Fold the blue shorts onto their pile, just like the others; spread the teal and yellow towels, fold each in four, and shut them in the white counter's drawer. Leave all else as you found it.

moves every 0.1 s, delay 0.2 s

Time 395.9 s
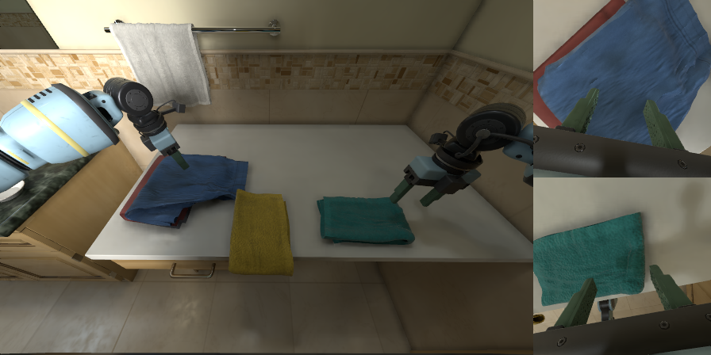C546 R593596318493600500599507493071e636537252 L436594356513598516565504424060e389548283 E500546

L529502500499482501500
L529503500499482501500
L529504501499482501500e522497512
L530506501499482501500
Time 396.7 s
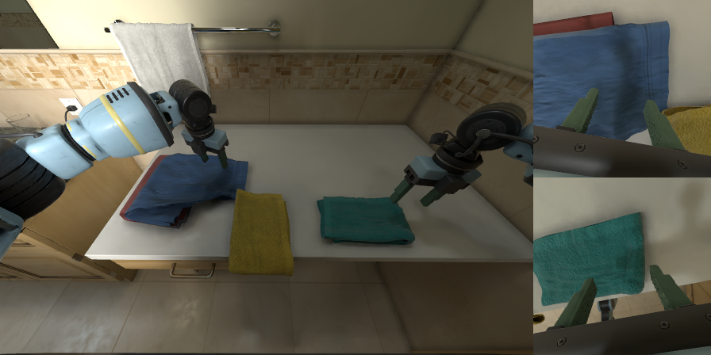C546 R593596318493600500599507493071e636537252 L462597356500599516595505470060e409548293 E500546

L530512501499483502500
L525510502499486501500
L518508502499490500500
L509505501500495500500
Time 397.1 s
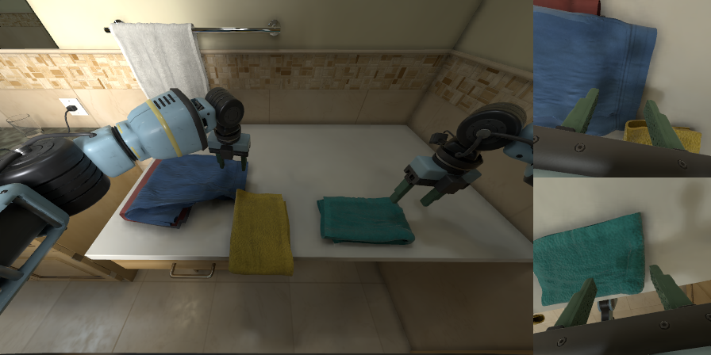C546 R593596318493600500599507493071e636537252 L475602357494599513600507495060e423550297 E500546

hold
L500500499500500500500
hold
L500501500500500500512
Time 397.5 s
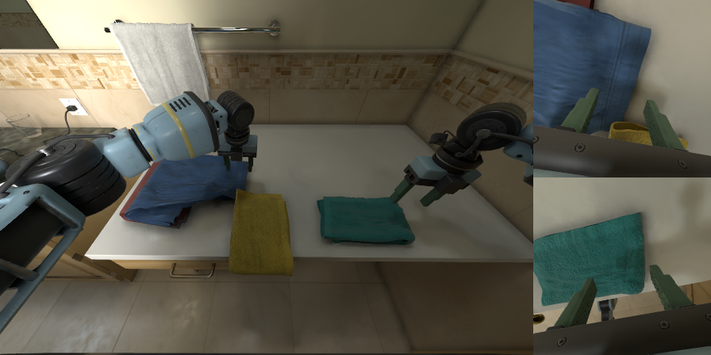C546 R593596318493600500599507493071e636537252 L477604357493599512600507500060e426551297 E500546

L499504501e500498500
L499509501
L498515501
L498521500
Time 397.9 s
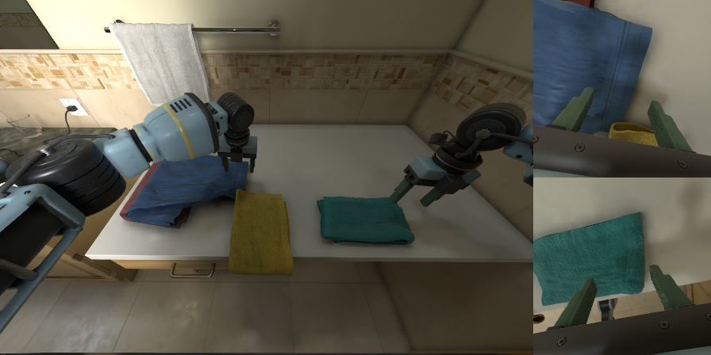C546 R593597318493600500599507493071e636537252 L477606358493599513600507500072e426551297 E500546

L499521501
L500521501
L500517500
L500512500
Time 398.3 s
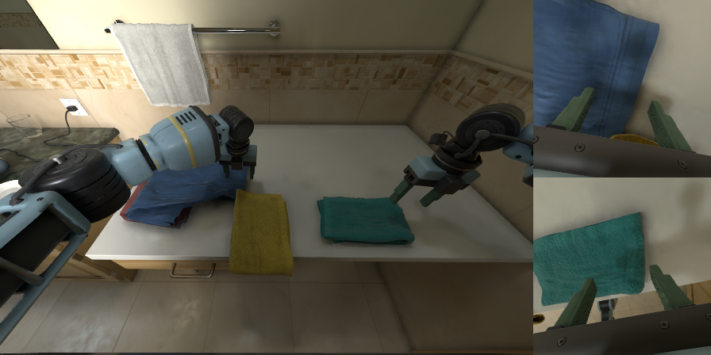C546 R593597318493600500599507493071e636537252 L477615358493599512600507500072e427556296 E500546

L499506500
hold
hold
hold
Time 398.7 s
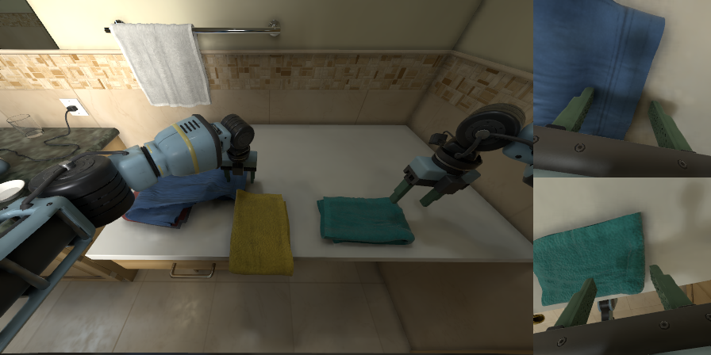C546 R593597318493600500599507493071e636537252 L476618358493599512600507500072e427558296 E500546

L500501500
L500502500
L500503500
L501504500
L501504500
L500504500
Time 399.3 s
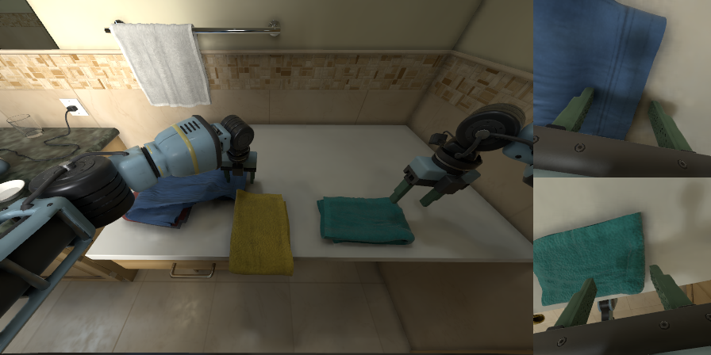C546 R593597318493600500599507493071e636537252 L476619358493599512600507500072e427559296 E500546

L500503500
L500503500
L500503500
L500504500
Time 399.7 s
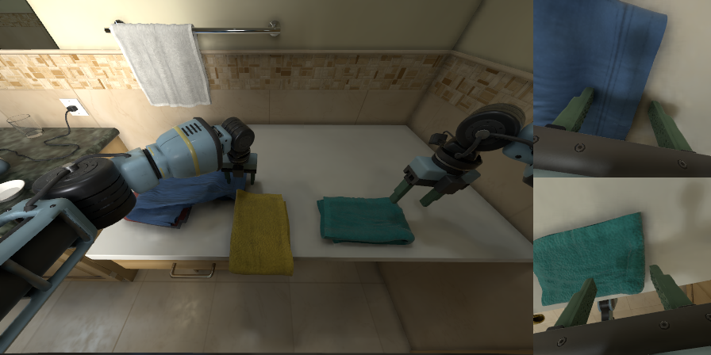C546 R593597318493600500599507493071e636537253 L476620358493599513600507500072e427559296 E500546

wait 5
L499504500499500501494
L498504500
L497503500499501501488
L495503500
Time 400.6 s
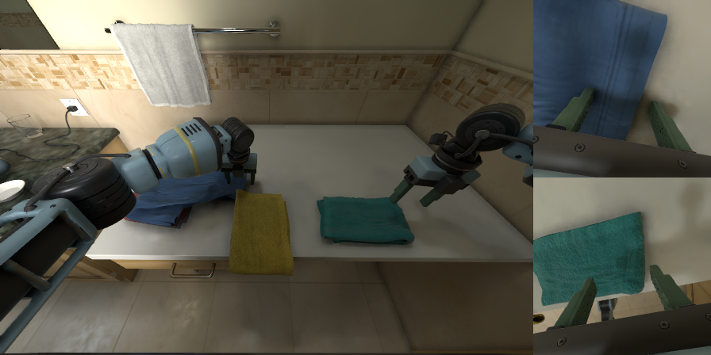C546 R593597318493600500599507493071e636537253 L477620358493599512600507500067e427559296 E500546

L494503500500500501493
L494503500
L495503500500500502491
L495503500
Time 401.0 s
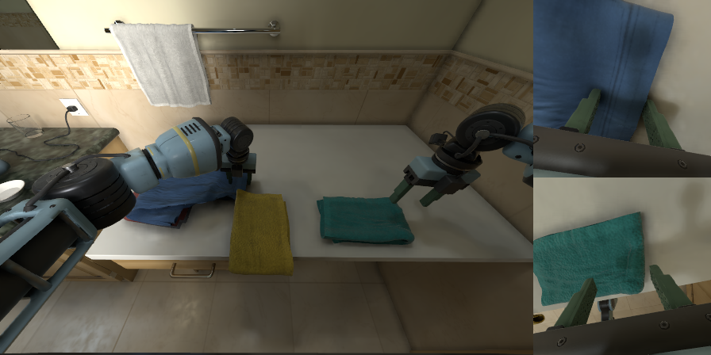C546 R593597318493600500599507493071e636537253 L475620358493599512600507499054e426559296 E500546

L496503500500500501495
L495504500500500502500
L495504500500500502492
L495504500
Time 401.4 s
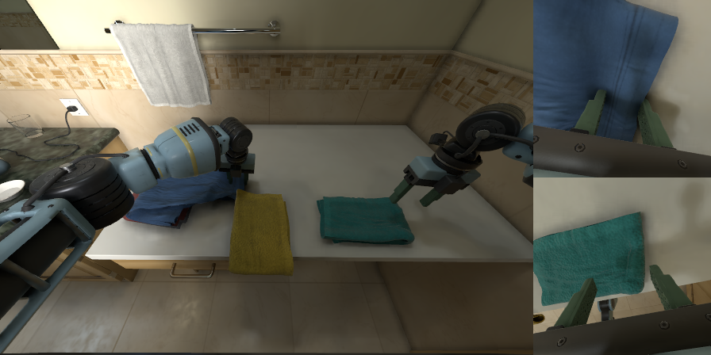C546 R593597318493600500599507493071e636537253 L474620358491599512600509499042e426559296 E500546

L495504500500500502493
L494504500
L496504500499500502494
L495503500499500502500
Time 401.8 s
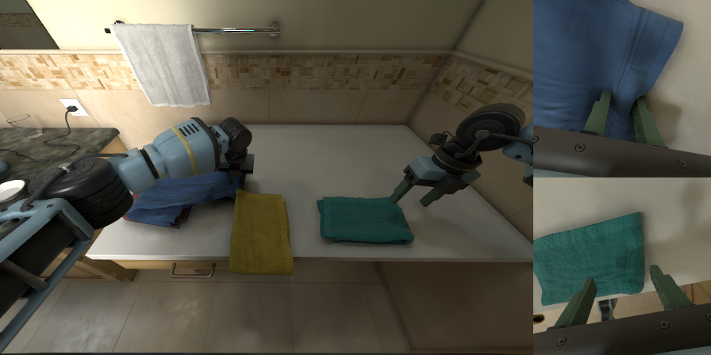C546 R593597318493600500599507493071e636537253 L473620358489599512599511499029e426559296 E500546

L496503500500500502493
L496504500500500503500
L496504500500500503492
L496504500500500503500
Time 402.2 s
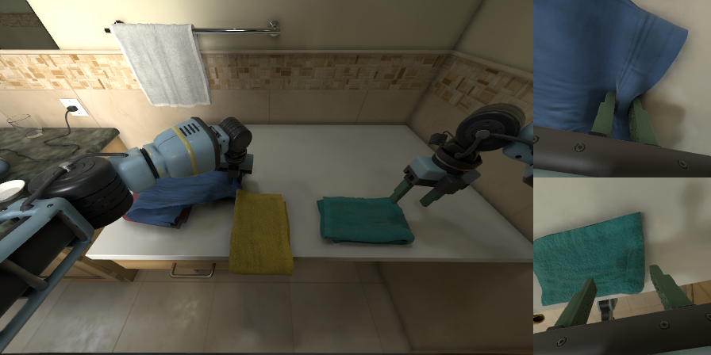C546 R593597318493600500599507493071e636537253 L471620358486598512599514499018e426559296 E500546

L495504500500500504493
L495503500500500505500
L495503500500500505494
L496503500500500504494
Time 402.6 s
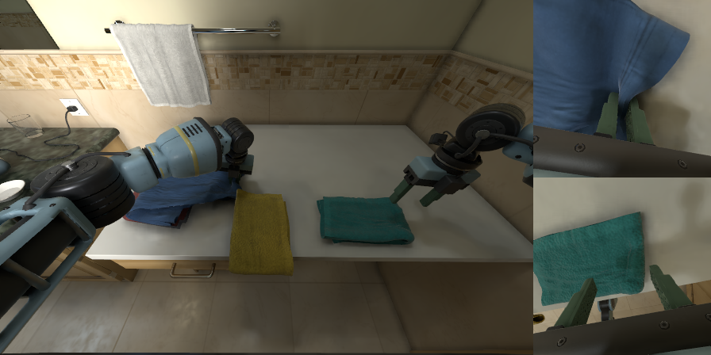C546 R593597318493600500599507493071e636537253 L470620358481597512598519499012e428558296 E500546

L496503500499500504494
hold
hold
hold
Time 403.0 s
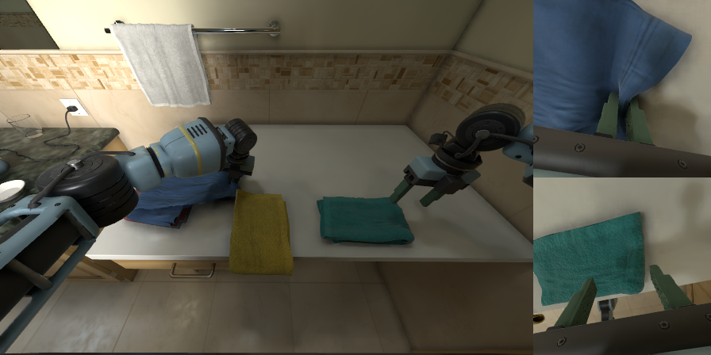C546 R593597318493600500599507493071e636537253 L469620358476596512597524499011e430558297 E500546

hold
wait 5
L495497500
L491493501500499502500
L488486501501499503500
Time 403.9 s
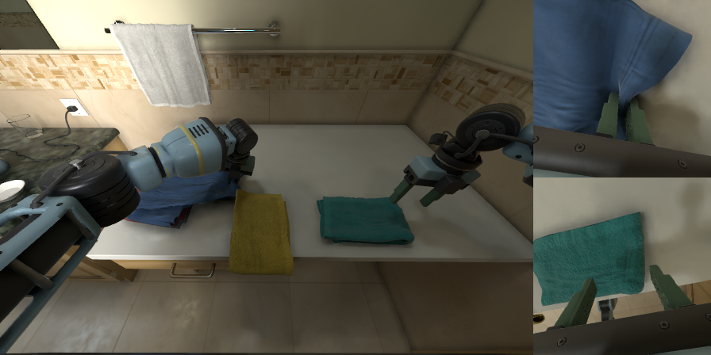C546 R593597318493600500599507493071e636537252 L469620358475596511597525499011e429558297 E500546

L487480500501499503500
L488477500500500504500
L488476500500500505500
L489476500500500505500
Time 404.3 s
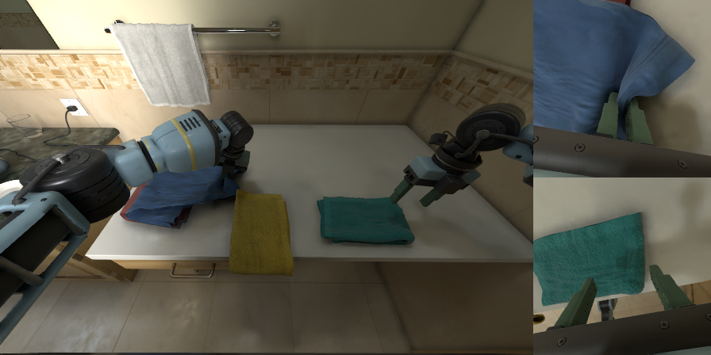C546 R593597318493600500599507493071e636537252 L463612358471595512596529500011e426554297 E500546

L488475500500500504500
L488476500500500504500
L488476500500499505500
L488477500500499505500e496484499
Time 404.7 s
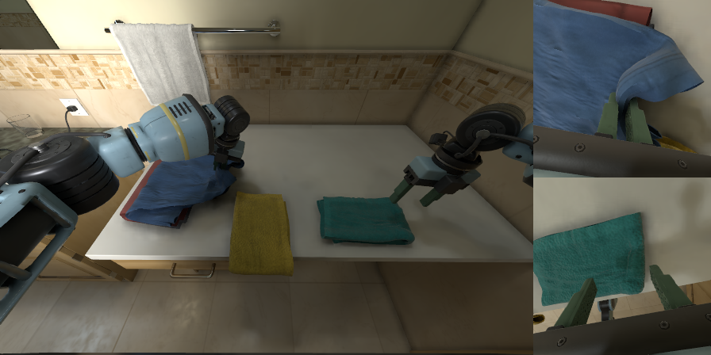C546 R593597318493600500599507493071e636537252 L458601358465593513593536500011e423548297 E500546

L487477500500500504500
L486478499499500503500
L486477500500500503500
L486477500500500504500
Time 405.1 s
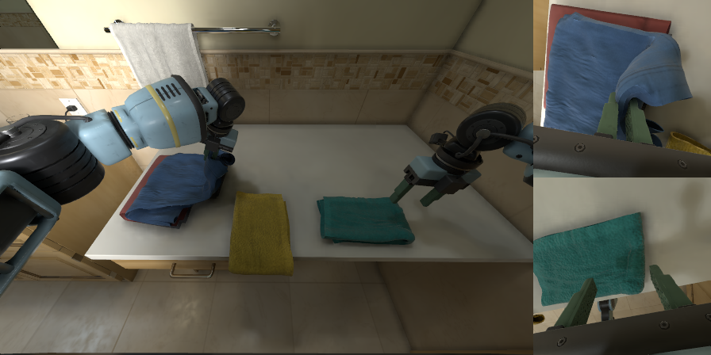C546 R593596318493600500599507493071e636537252 L452591358459590512591541500011e421542296 E500546

L486478500500500504500
L485478500500500504500e493482496
L484479500500500503500e493478496
L484479500500500503500e494478496
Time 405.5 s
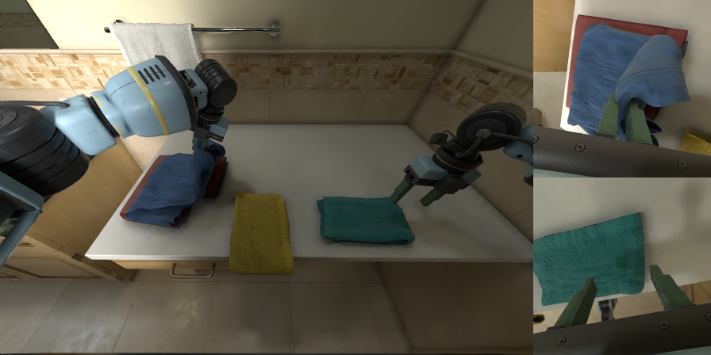C546 R593596318493600500599507493071e636537252 L446581358454588512589546500011e418536295 E500546

L484480500500500503500e495479495
L483481500500500503500e493484495
L482483500500500503500e492485494
L481481500500500503500e494481494
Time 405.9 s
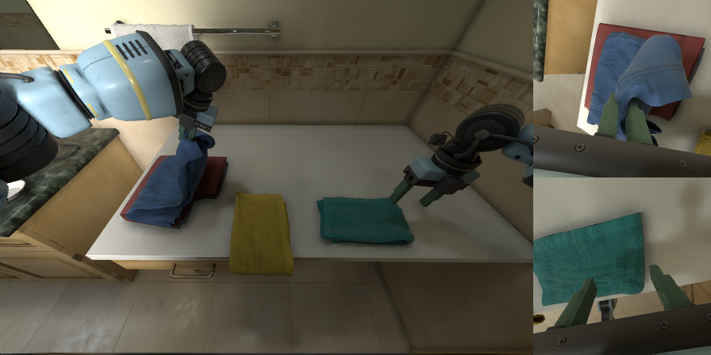C546 R593597318493600500599507493071e636537252 L439573358450586512586550500011e415527293 E500546

L481483500500500503500e493486494
L480484500500499503500e492492495
L479484500500500503500e491492495
L478484500500500503500e490492494
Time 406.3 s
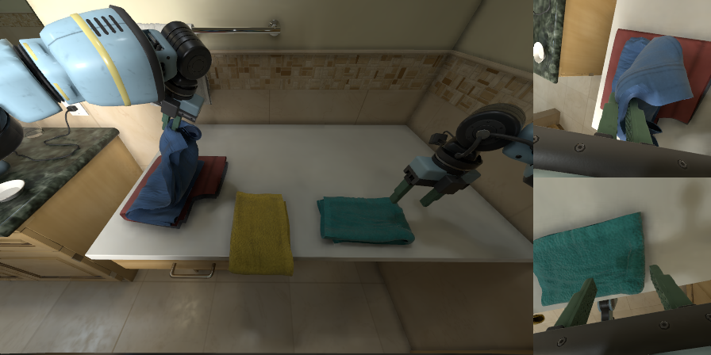C546 R593597318493600500599507493071e636537252 L430565358446584512584554500011e412521291 E500546

L478485499500500503500e491489493
L477485500500500503500e493485492
L478486500500500503500
L482489500
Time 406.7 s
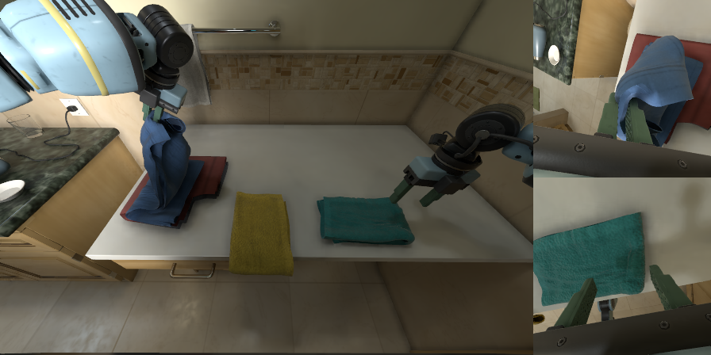C546 R593597318493600500599507493071e636537252 L420559358443581512582558500011e408517288 E500546

L487493500500500501500
L492496500500500501500
hold
hold
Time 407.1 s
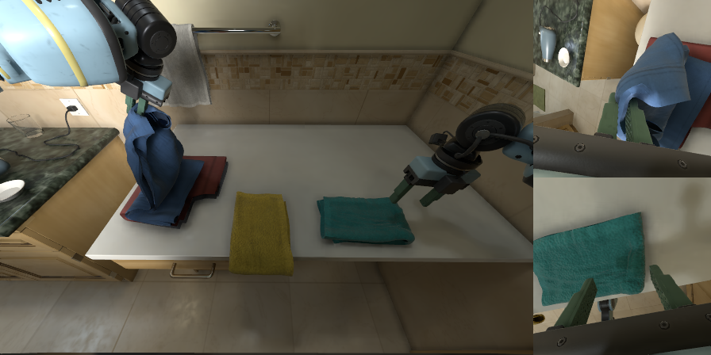C546 R593597318493600500599507493071e636537252 L414556358441580512581559500011e406515286 E500546

hold
hold
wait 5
L496495500500500501500
L491491500500500502500
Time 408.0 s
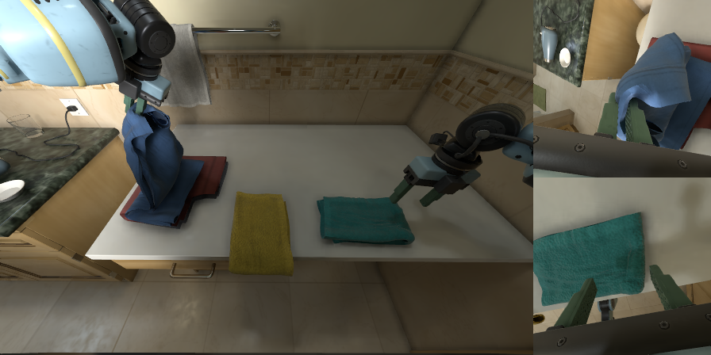C546 R593597318493600500599507493071e636537252 L414556358441580512581559500011e406515286 E500546

L485486500500500504500
L480484500500500505500
L478484500500500505500
L478487500500500505500
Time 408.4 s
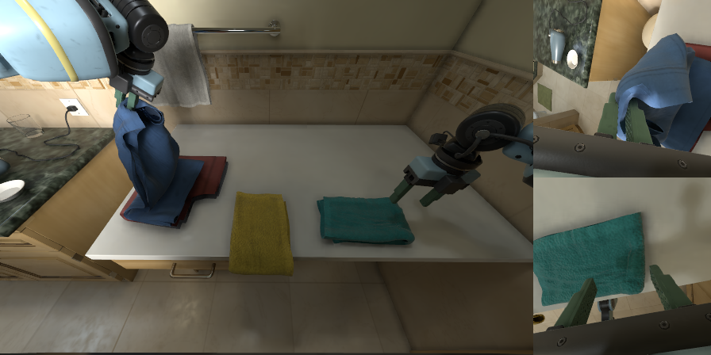C546 R593597318493600500599507493071e636537252 L408550358437577512577563500011e404513285 E500546

L478490500500500506500e496493495
L477493500500500506500e494496495
L477496500500500505500e492499495
L476499500500500504500
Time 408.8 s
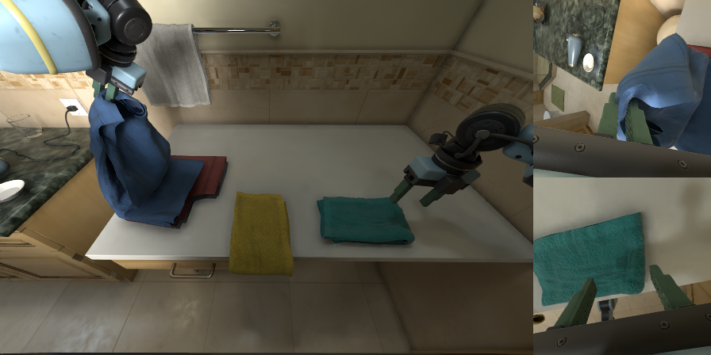C546 R593597318493600500599507493071e636537252 L398546358431572512572569500011e402511283 E500546

L475500500500500504500
L475501500500500504500
L476501500500500503500
L476501500500500503500
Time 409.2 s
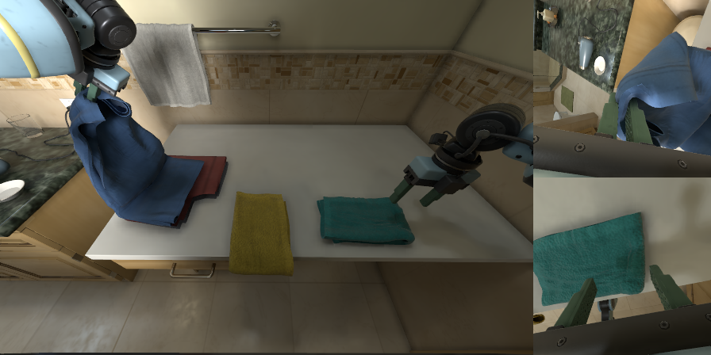C546 R593597318493600500599507493071e636537252 L387546358427568512568573500010e397512281 E500546

L476503499500500504500
L477504500500500504500
L477506500500500503500
L478508500500500503500e492503495
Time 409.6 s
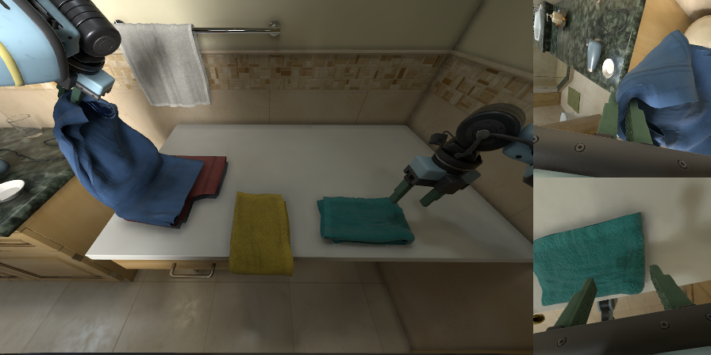C546 R593597318493600500599507493071e636537252 L377548358424564512564577500010e393514279 E500546

L483508500501501503500
L488506500501500502500
L494503500500500501500
hold
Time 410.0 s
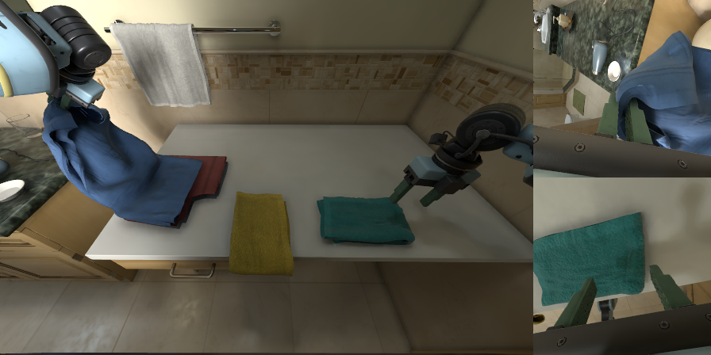C546 R593597318493600500599507493071e636537252 L369551358422561513562579500010e390516278 E500546

hold
hold
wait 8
L505499499
L511498499500500499500
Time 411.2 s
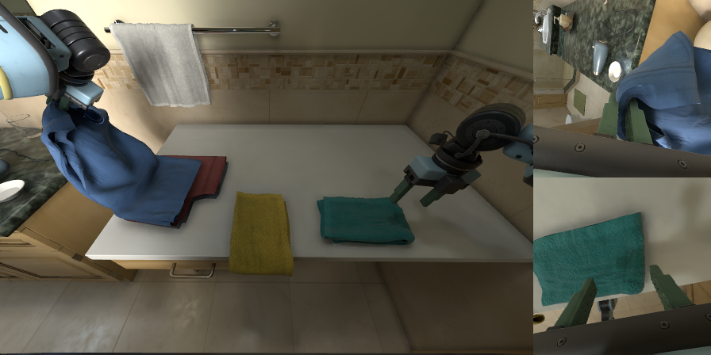C546 R593597318493600500599507493071e636537252 L369551358422561513562579500010e390516278 E500546

L518497500500500498500
L523497500500500497500
L525498500500500497500
L524499500500499497500
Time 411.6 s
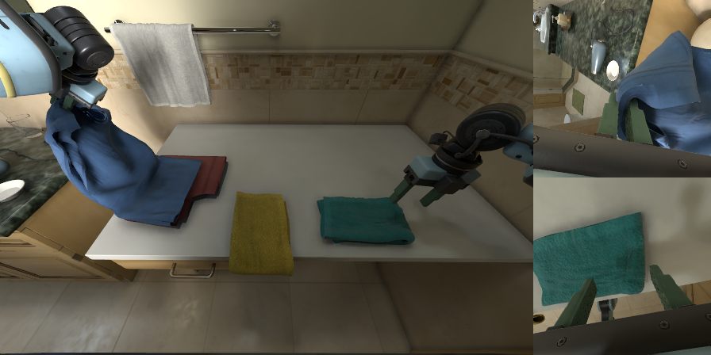C546 R593597318493600500599507493071e636537252 L375550358423563513563577500010e392515279 E500546

L524500500500499497500e510496504
L524501500500500497500e510495504
L525502500
L524504500500500498500
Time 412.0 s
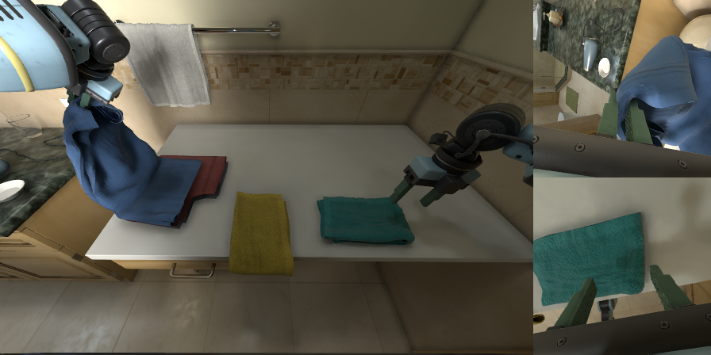C546 R593597318493600500599507493071e636537252 L385550358426566512567574500010e396514281 E500546

L524505500500500498500
L524505500500500498500
L524505500500500498500
L524506500500500498500
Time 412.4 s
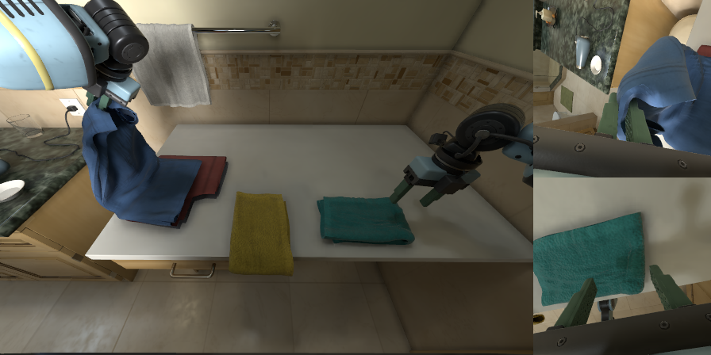C546 R593597318493600500599507493071e636537252 L396552358428568512569572500010e400514283 E500546

L522507500500500498500
L522508501500500498500e511501505
L522510500500500498500e511501505
L522512500500500498500e510503505
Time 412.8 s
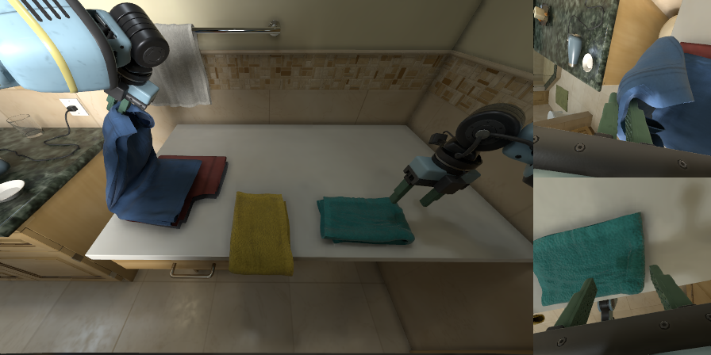C546 R593597318493600500599507493071e636537252 L406555358430571512571570500010e405515286 E500546

L521513500500500498500e510505506
L521513500500500498500e510505506
L521513500500500498500
L520514500500500498500
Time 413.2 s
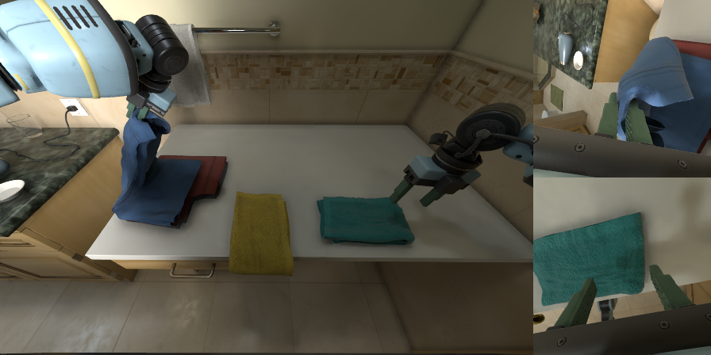C546 R593597318493600500599507493071e636537252 L415560358432572512573568500010e409517289 E500546

L519515500500500498500
L518515501
L518517500500500498500
L517517500
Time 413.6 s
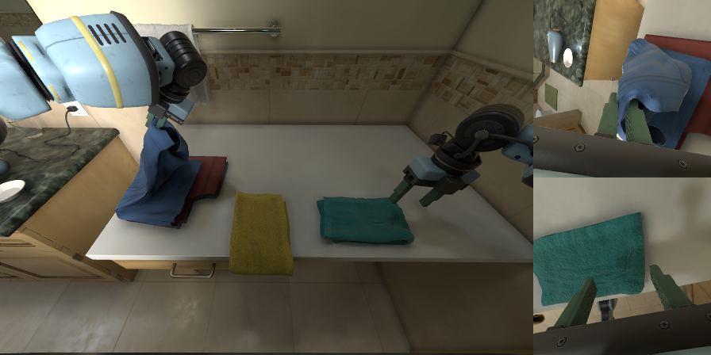C546 R593597318493600500599507493071e636537252 L424567358434574512575566500010e414521291 E500546

L516518500500501499500
L515518500500500499500
L514519500500500498500
L514519500500500498500e509508504
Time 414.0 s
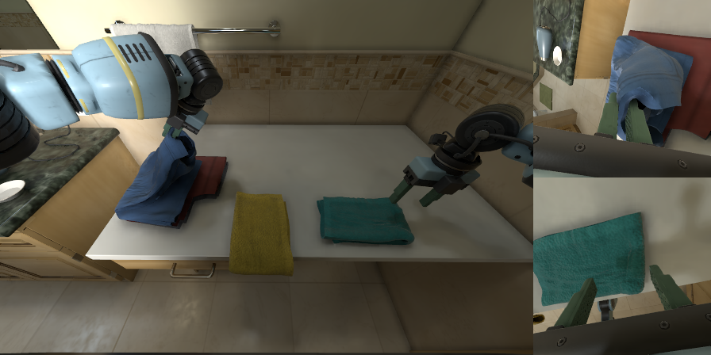C546 R593597318493600500599507493071e636537252 L431575358436575512576565500010e418525294 E500546

L513520500500500498500e509508504
L513519500500500498500e508508503
L510516500
L506513500500500499500
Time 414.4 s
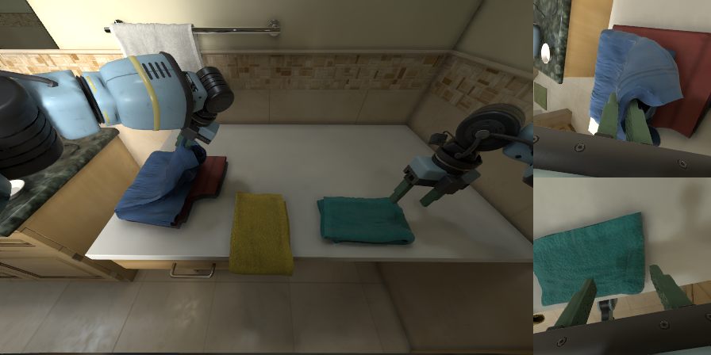C546 R593597318493600500599507493071e636537252 L437583358438577512578563500010e421529295 E500546

L503506501
hold
hold
hold
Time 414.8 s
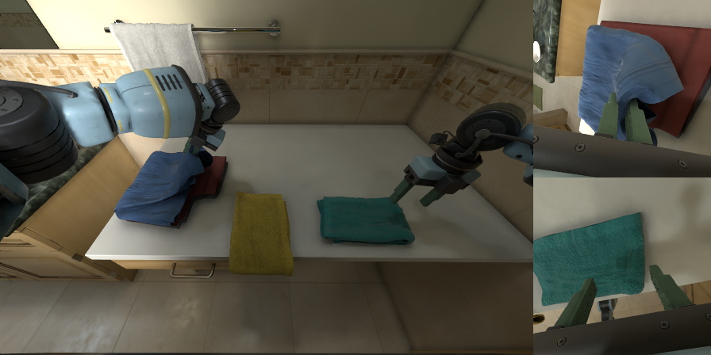C546 R593596318493600500599507493071e636537252 L440587358439578512579562500010e423531296 E500546

hold
hold
hold
hold
